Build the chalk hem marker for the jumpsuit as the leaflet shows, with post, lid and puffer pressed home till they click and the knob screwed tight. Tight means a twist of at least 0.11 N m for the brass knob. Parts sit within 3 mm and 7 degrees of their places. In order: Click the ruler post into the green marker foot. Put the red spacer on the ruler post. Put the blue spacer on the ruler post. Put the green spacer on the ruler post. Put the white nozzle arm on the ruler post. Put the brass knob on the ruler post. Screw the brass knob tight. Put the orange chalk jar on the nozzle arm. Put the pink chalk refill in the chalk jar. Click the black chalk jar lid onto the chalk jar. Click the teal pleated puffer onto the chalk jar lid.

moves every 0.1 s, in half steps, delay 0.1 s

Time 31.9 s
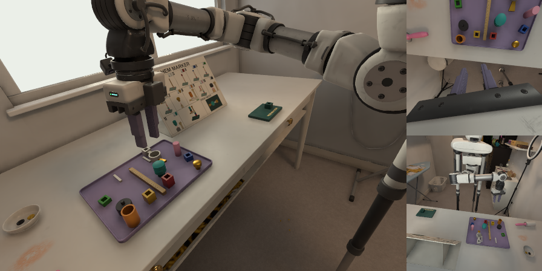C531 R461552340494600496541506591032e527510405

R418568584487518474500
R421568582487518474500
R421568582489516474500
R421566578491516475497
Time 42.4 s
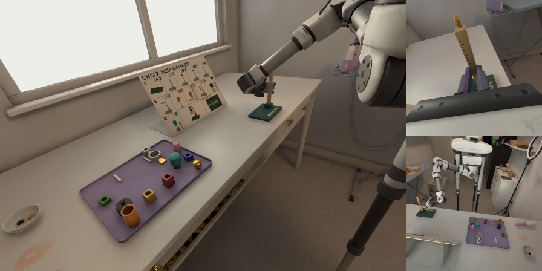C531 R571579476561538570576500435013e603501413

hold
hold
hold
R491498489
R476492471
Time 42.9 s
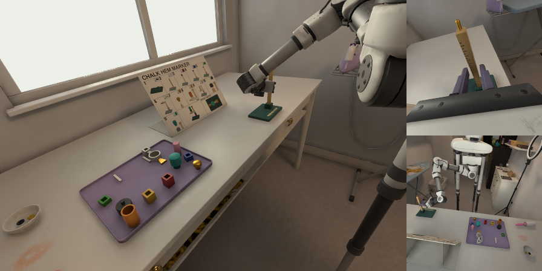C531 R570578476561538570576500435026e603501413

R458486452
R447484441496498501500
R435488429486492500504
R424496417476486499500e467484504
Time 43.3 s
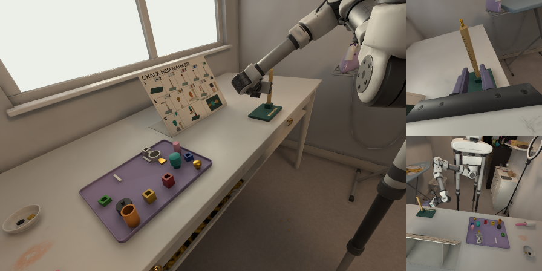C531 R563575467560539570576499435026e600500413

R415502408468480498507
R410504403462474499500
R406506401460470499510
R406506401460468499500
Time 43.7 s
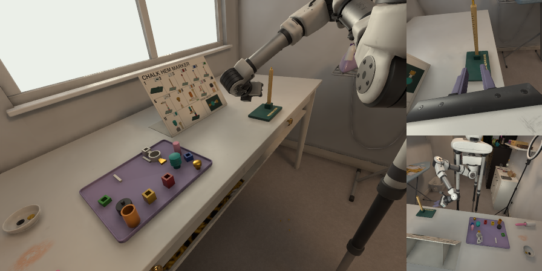C531 R546575449550553568584486448033e593497414

R404506399462466501503
R404506399465464503500
R404508399467462504500
R402508400469460504500
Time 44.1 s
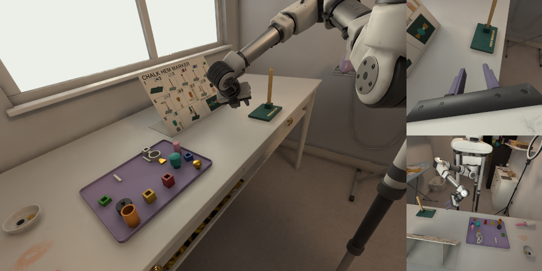C531 R526576428534571562594476475039e585498415

R402508398471458504503
R402508398473456505500
R402510398477456507500
R402510398479454509500
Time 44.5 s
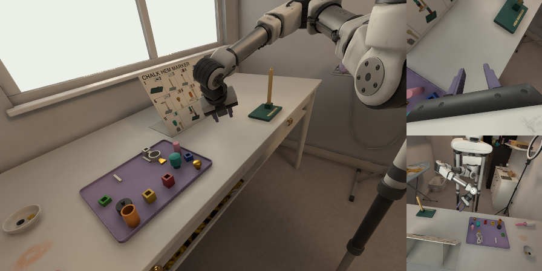C531 R506577407515583553597477510042e572501417

R402508398481454510500
R402508398485454510500
R402510398486454512500
R402510398488452515500
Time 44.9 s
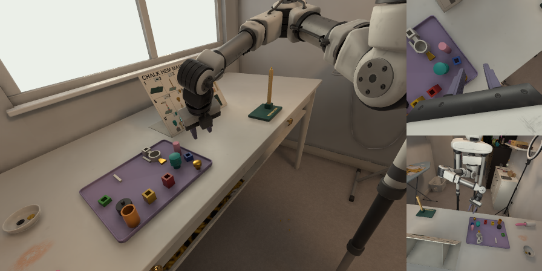C531 R486579385494590543589486543042e557506416

R406510401492454515500
R412516406494456515500
R430528430496466512500
R458540464499480508500
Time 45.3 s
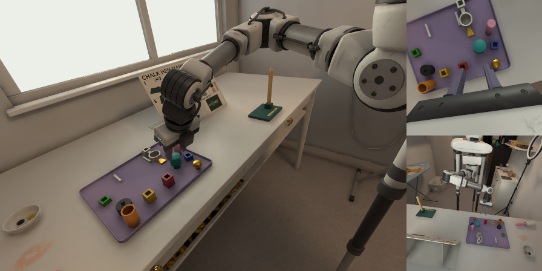C531 R466582364472591532571497570042e541511412

R481536491
R494522501
hold
R500502502
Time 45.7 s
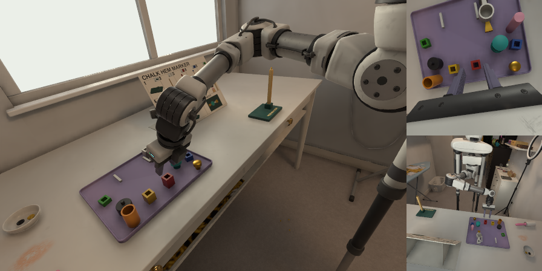C531 R461588360467590528564500576042e536516411

hold
hold
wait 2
R495522505
R491544511
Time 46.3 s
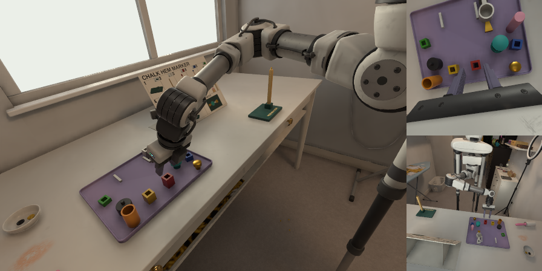C531 R460589360466590528565500576042e536516411

R491556511
R493550507
R496536503
R498522502
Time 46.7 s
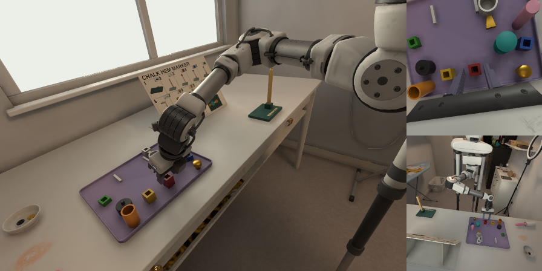C531 R459599362467590528565500576042e535521411

R500510500
hold
hold
R500500500500502500481
hold
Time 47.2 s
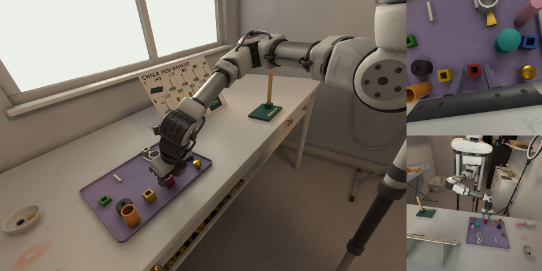C531 R459601362466590528565500576042e535523411

hold
hold
hold
hold
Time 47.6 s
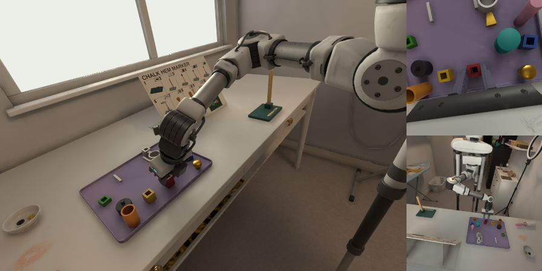C531 R459601362467590529565500576026e534523411

hold
R500500500500500500495
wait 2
R500472500
R503446504
R525430523496510497500
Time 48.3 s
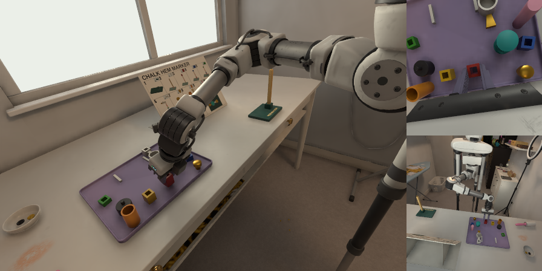C531 R459598362467590529565500576026e535522411

R551432545492520497500
R574440568492530497500
R588450582491538495500
R595454587491542495500
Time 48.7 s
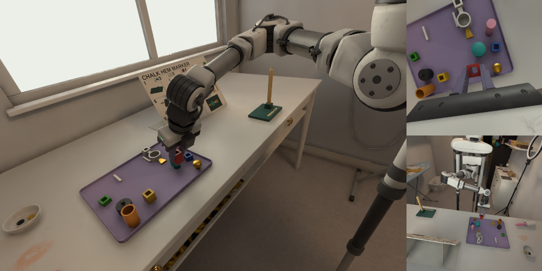C531 R470584373473592529576502564026e547515415

R597454589493542495500
R597454589495542495500
R597456589495542495500
R597456589497542496500
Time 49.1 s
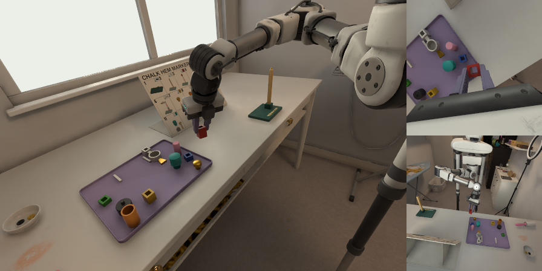C531 R490575391485594530592503539026e573509419

R597456589499542496500
R597456589499542496500
R597458589499542496500
R597458589501542494500
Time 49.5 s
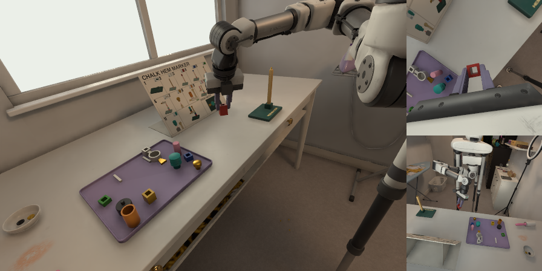C531 R511566410496595531600501509026e597505415

R597458589503542494500
R597460589504542497500
R597460591506542497500
R599460590508542497500
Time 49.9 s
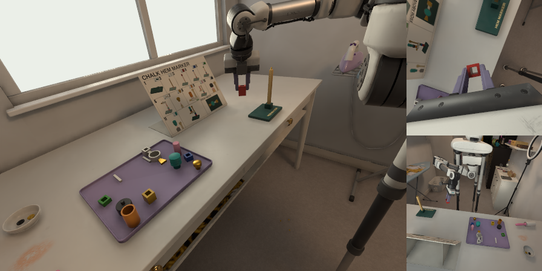C531 R531557428509594532598498479026e614500408

R597460589509542495500
R597460589509542495500
R597462589510540497500e527490475
R595466587510536497500
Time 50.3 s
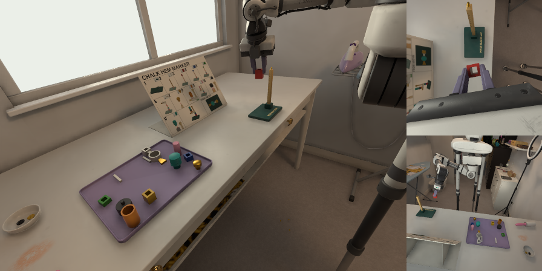C531 R551549447521592533587498450026e623496401

R588474580510530497500
R568488563506518497500
R545502544504508499500
R523508523
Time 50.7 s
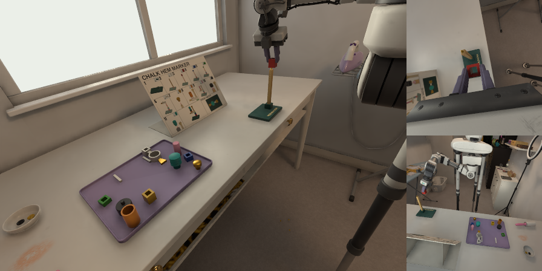C531 R568544462528590533576500435026e628495397

R511506509
hold
hold
hold
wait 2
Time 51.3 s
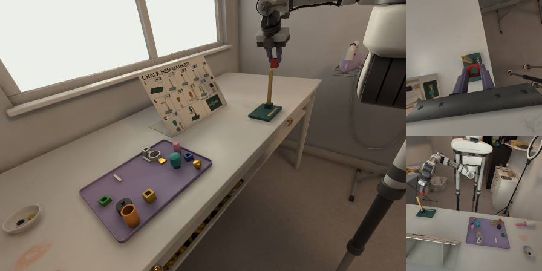C531 R570545464529590534576500435026e629496396

R499500520
R501500540
R503502555
R505504553500500500500
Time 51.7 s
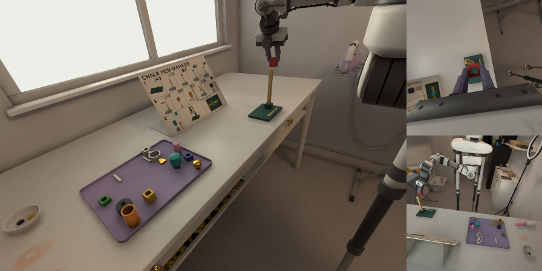C531 R570546470529590533576500435026e627497398

R503514537
R500524518
R499528506
R500524502
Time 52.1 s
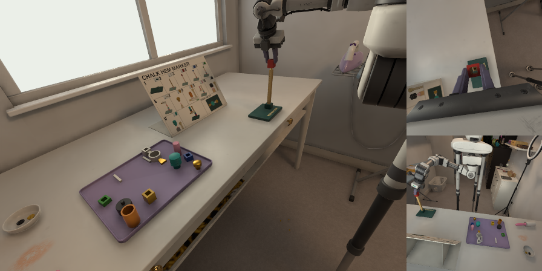C531 R571549477529590533576500435026e624499401

R500520500
R500516498
R500510498
hold
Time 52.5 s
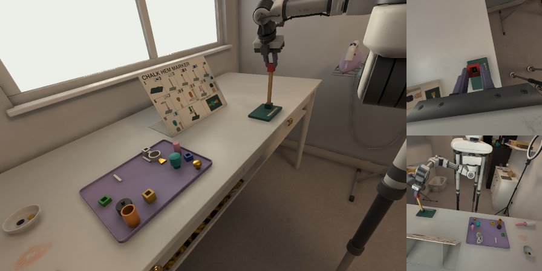C531 R571553477529590534576500435026e625501402

hold
R498526500
R498552500
R498570500
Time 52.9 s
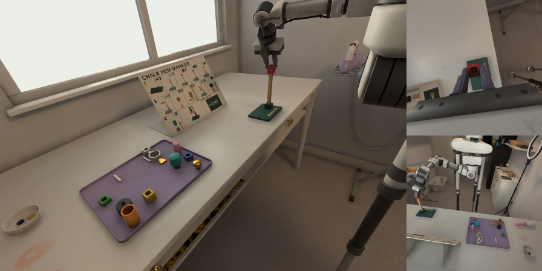C531 R571556477529590533576500435026e625502402

R500574498
R500576498
R498578498
R498578498
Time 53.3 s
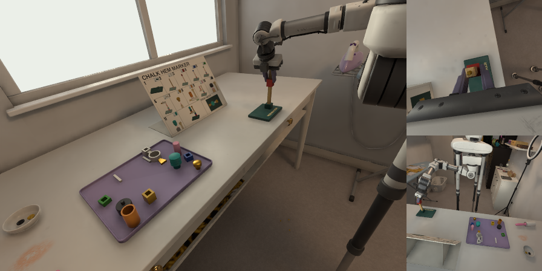C531 R571572477529590534576500435026e626509403

R498576498
R498572498
R498564498
R498548498
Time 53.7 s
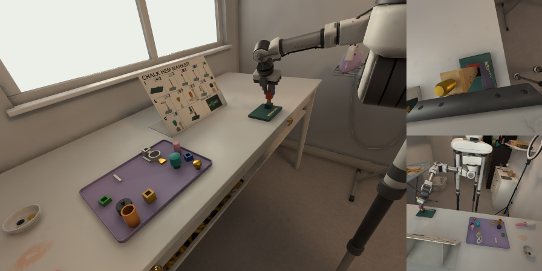C531 R571587477529590534576500435026e625517405

R498530498
R498516498
hold
hold
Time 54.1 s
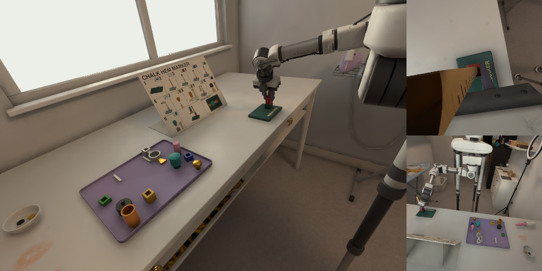C531 R571592477529590534576500435026e625520406

R498506498498500502513
hold
hold
hold
R500504500500500500500
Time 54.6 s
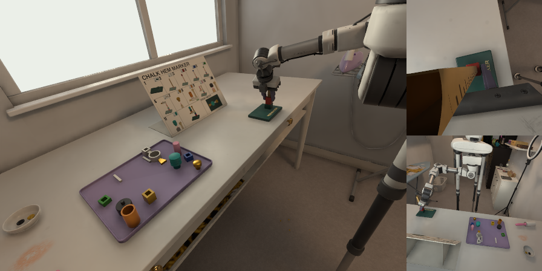C531 R570593476529590533576500435038e625520406

hold
R497486496
R487464488
R469454472494486499500
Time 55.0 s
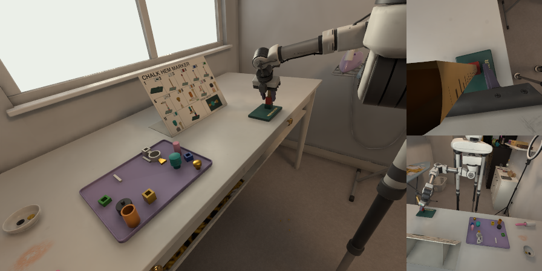C531 R570591476529590533576500435039e625520406

R446460449482466498500
R424472432472444496500
R408488419468426498500e483494510
R398496414466416500503e480506514
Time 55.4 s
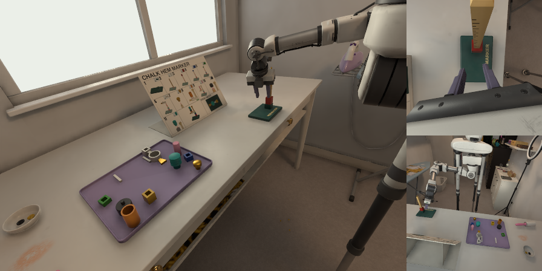C531 R558584464521594528591491460039e624515406

R397500412467412502500e471512518
R397500412471412504500e471512518
R397500410477410507500e467520520
R397502410481410510500
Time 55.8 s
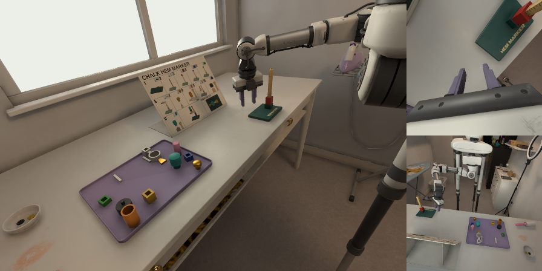C531 R536583446506599515597491524041e619516409

R397502412482410514500
R397502412486410516500
R397504412489410519500
R397504412493410523500
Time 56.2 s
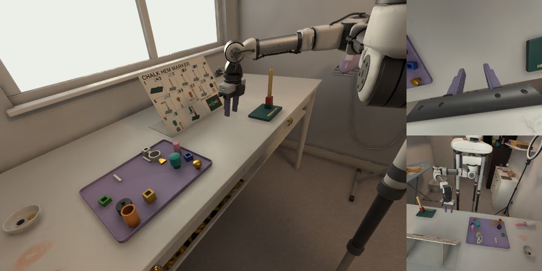C531 R515584427490599502562504579042e611521413

R397506412497410526500
R397506412500412528500
R397506412504412531500
R400508414508416533500e440554510
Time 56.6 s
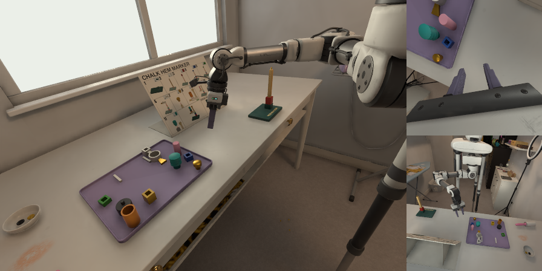C531 R493585408474596489500511599042e599530417

R408514419510424534500e445560505
R429526438509444527500e458552500
R460538467504470515500e474536499
R483536488501490506500
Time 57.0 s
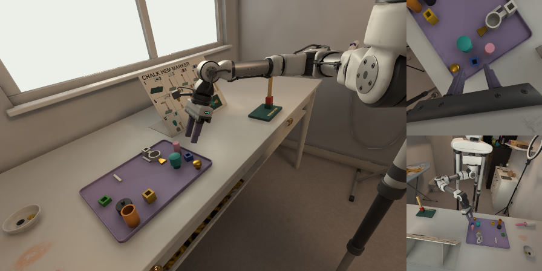C531 R476589394463590479452501588042e587540419

R494520497500498502500
hold
R500502502
hold
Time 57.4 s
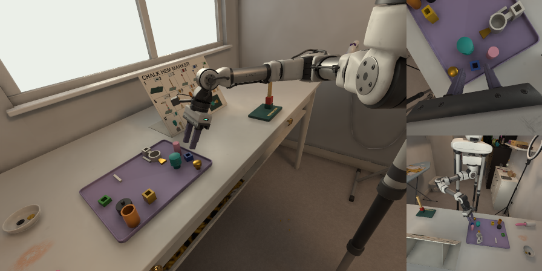C531 R475593393462590478450500587042e586544418

hold
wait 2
R495522495
R489544492
R489554492
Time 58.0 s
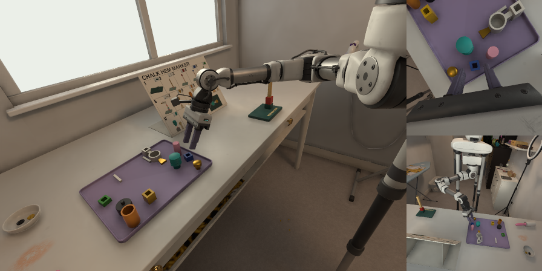C531 R474594393462590478451500587042e585544418

R492548497
R498536498
R500522500
R500510500
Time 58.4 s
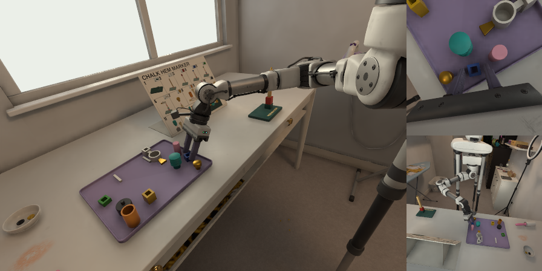C531 R473604392462590478451500587042e584549417

hold
hold
R500500500500500500480
hold
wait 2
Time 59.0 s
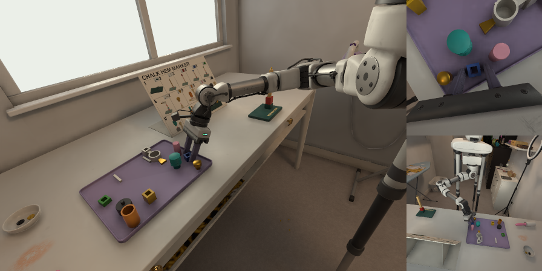C531 R473605392462590478451500587042e584550417

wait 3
R500500500500500500495
hold
hold
R500474500
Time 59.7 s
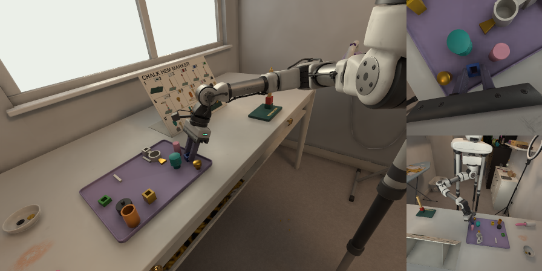C531 R473605392462590478451500587026e584550417

R503446504
R521430521500508498500
R543430542501518496500
R566436565501526494500
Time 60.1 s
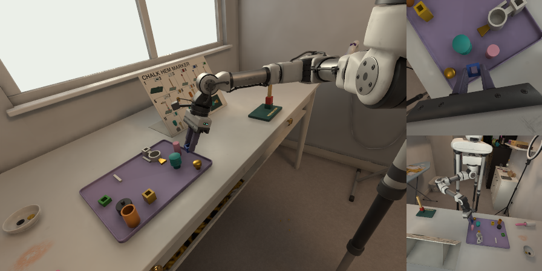C531 R476595394462590480454500589026e585545418

R582444579501532492500
R588448586501536494500e587468481
R587450588501536494500e584474477
R589450588501536494500
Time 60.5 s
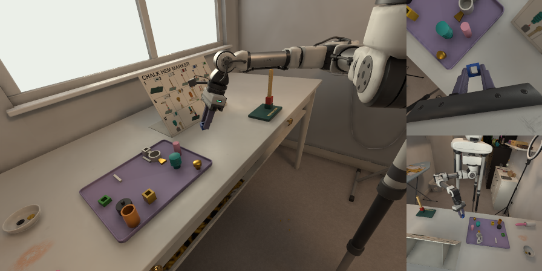C531 R492583411462592490476501597026e602537416

R589450588501536494500
R589452588503536496500
R589452588502536498500
R589452588502536500500
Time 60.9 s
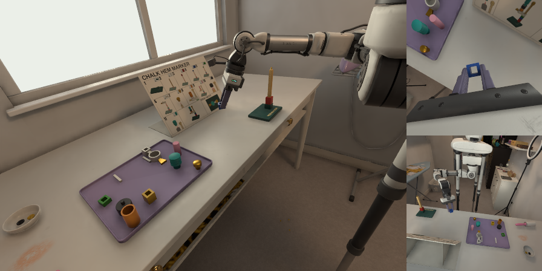C531 R511572429464593500502500600026e617530410

R589454588502536500500
R591456591502536500500
R589456590502536502500
R589456588502536502500
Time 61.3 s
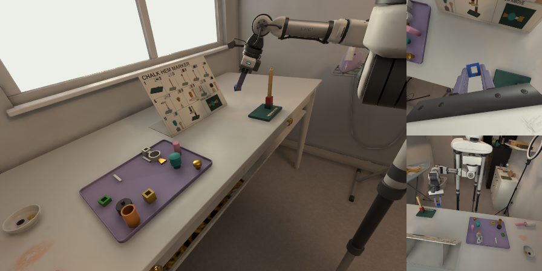C531 R530562448464593511528500596026e629525403

R591456591504536503500
R593456591503536504500
R591458589503536506500
R588464586503532506500
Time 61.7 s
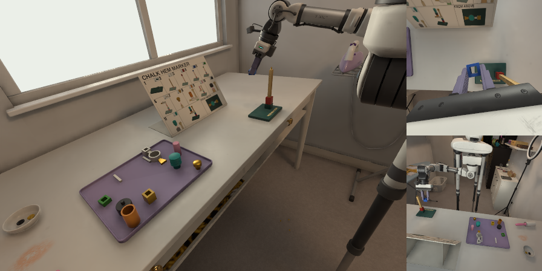C531 R549553467466591521552500585026e635521398

R578474579503526504500
R563490561502516502500
R543502542
R523506523
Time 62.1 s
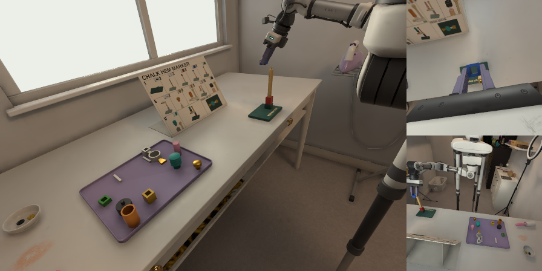C531 R564549482467590527565501576026e636519397

R509504509
hold
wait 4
R502502498
hold
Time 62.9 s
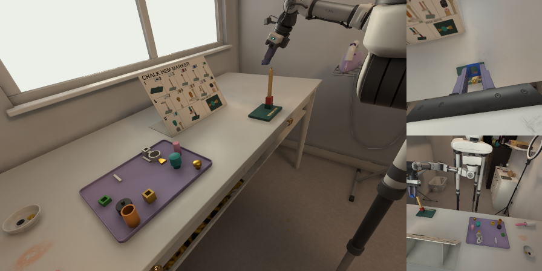C531 R566550484467590528565500576026e636520397

R502504498
R502504498
hold
hold
